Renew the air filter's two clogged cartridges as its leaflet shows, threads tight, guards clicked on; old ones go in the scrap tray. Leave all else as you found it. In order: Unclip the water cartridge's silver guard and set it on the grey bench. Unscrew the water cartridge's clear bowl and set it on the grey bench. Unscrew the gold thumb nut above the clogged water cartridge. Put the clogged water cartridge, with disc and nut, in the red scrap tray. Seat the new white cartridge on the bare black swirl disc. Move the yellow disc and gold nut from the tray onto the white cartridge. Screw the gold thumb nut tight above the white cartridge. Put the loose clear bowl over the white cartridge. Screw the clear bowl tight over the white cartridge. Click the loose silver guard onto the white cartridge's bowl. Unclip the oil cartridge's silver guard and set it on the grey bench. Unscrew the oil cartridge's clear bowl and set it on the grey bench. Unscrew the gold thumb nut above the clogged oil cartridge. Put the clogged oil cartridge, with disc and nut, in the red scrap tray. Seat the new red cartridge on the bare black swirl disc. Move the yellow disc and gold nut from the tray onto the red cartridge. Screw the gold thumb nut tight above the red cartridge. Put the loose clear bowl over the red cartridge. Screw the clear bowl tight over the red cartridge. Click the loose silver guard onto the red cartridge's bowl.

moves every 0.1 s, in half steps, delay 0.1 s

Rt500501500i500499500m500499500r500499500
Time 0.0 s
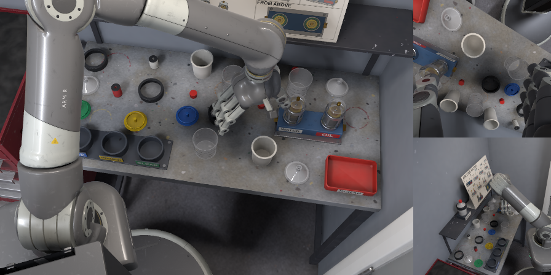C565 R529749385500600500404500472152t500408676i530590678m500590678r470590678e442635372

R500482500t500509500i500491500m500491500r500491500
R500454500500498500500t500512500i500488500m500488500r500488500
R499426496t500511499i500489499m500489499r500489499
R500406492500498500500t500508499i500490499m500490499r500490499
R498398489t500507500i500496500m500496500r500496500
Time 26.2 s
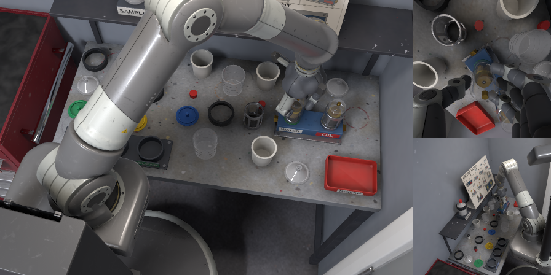C565 R562767402502600502563498577043t500469676i530523677m500535679r470522677e493635367

R502500498500396502500
R502500498500396500500
R502500498500396500500
R502500500500396500500
R502500500498396500500
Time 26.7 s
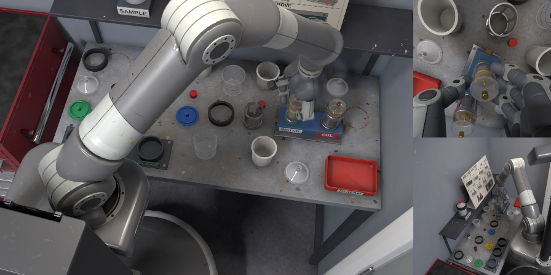C565 R563767402500600502469498595043t500469676i530523677m500535679r470522677e500635357

R502500502498396500500
R502500502500396500500
R500500502500396500500
R499500504500394500500
R497500504500402500500t500508498m500488497
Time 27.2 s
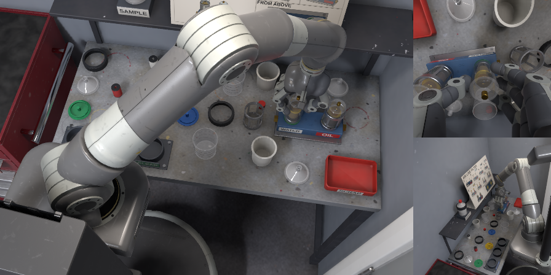C565 R563767402498600501403498524043t500469676i530523677m500535679r470522677e506637350

R496500501500440500500t500503499m500496499
R494500499t500499500i500501500m500501500r500501500
Rt500499500i500502500m500503500r500503500
Rt500498500i500504500m500504500r500504500
Rt500497500i500505500m500505500r500505500
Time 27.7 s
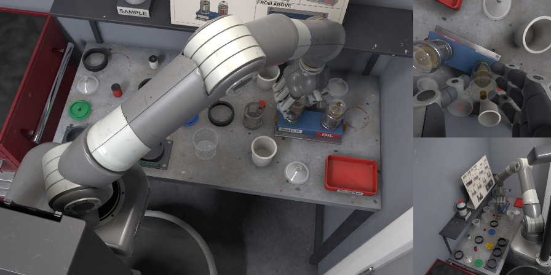C565 R563767403498600500403498477046t500466676i530523677m500535679r470523677e508639347

Rt500492500i500513501m500507500r500513501
R498500502500500500500t500492499i500512501m500503499r500512501
Rt500494499m500499499r500510501
Rt500498499i500505500
Rt500501500
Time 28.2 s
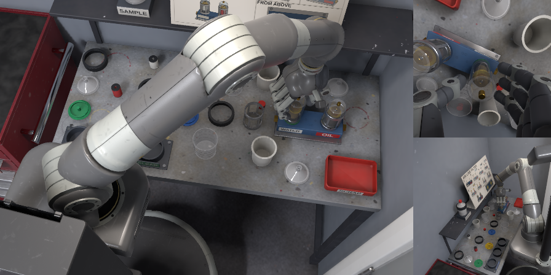C565 R562767403498600500403498477060t500458676i530537678m500541678r470536678e508638347

hold
R500500498500508500500
R500500498500546500500
R500500500500584500500
R500500500500600500500
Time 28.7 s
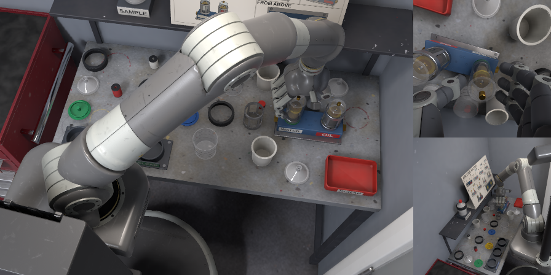C565 R563767402498600500400498502057t500459676i530539678m500539678r470538678e507638348

R498500500500604500500e476490532
R498498498500606500500
R500498500500604500500
R500500498500604500500
R500500500500604500500
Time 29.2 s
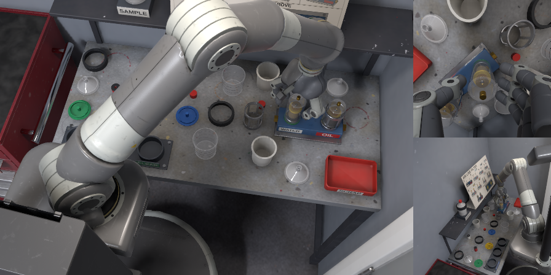C565 R562767402499600502448498585057t500459676i530539678m500539678r470538678e502636355

R498500500498604500500
R498500500498604500500
R498500500500604500500
R498500500500604500500
R498500500500604500500
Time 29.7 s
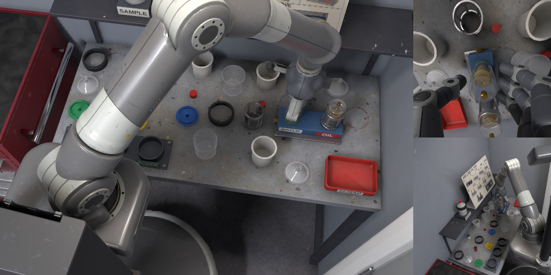C565 R562767402501600502545498589057t500459676i530539678m500539678r470538678e495635364

R498500502500604500500
R500500502500604500500
R500500502500604500500
R500500502500602500500
R500500500498602500500
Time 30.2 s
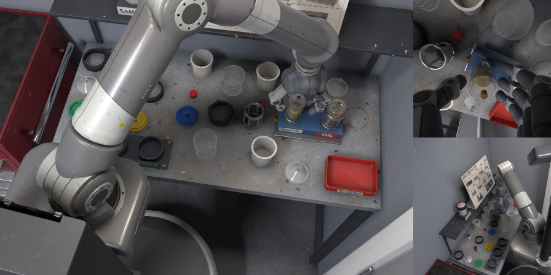C565 R562767403501600500599499510057t500459676i530539678m500539678r470538678e489637374

R500500500498604500500
R500500502500604498500
R500500502500604498500
R500500500500604500500
R502500500500604500500
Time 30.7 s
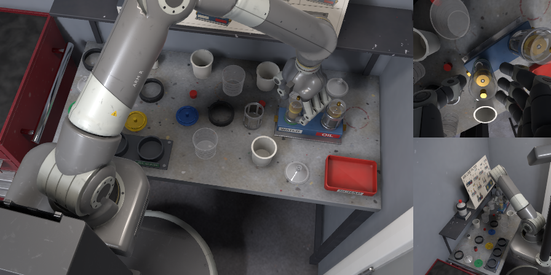C565 R562767403501600499561498421057t500459676i530539678m500539678r470538678e482642385

R502500500500604500500
R500500500500604500500
R500500500500604500500
R502502500500602500500
R502502500500602500500
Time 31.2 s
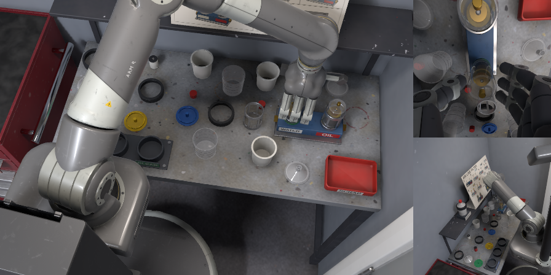C565 R562767403499600499466499406057t500459676i530539678m500539678r470538678e477650395

R500500498500604500500
R500500498500604500500
R500500498500604500500
R500502498500604500500t500504500i500496500m500496500r500496500
R500502500500604502500t500512500i500489500m500488500r500488500
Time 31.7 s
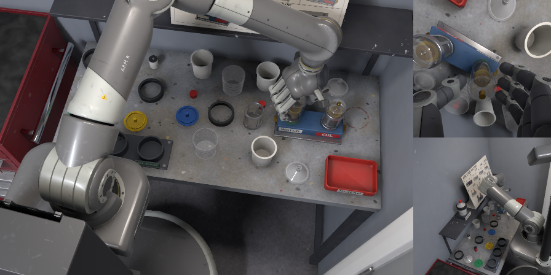C565 R563767403499600500402499478057t500459676i530539678m500539678r470538678e472661403

R500500500500596502500t500512500i500489500m500488500
R502500498500560500500t500502500i500499500m500499500r500499500
R503500496t500504499i500501500m500498499r500501500
Rt500508497i500500499m500494498r500500499
Rt500510497i500496499r500496499
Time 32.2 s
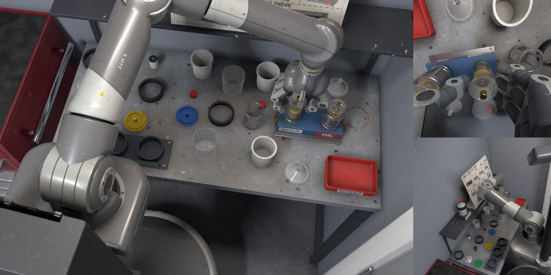C565 R563767403498600501406498535045t500466676i530532678m500534679r470531678e470669408

Rt500511497i500494499m500490498r500494499
hold
Rm500489498
Rt500510498i500498500m500488498
R500500500498476500500r500499500
